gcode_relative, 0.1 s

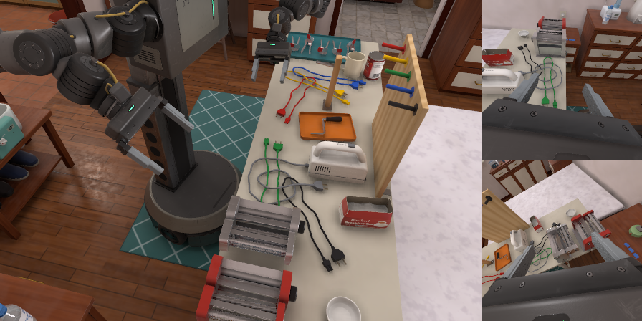R 407 -504 403, 80 13 -58, 7 -99 -12, 110. L 384 3 262, 23 -84 -50, -97 -18 -14, 86. Camera 759 -852 888, -33 58 -74, 87 49 0

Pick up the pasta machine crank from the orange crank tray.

T2 G91 G1 X7.7 Y3.8 Z-6.9 A2.7 B6.0 C6.3 S45.7
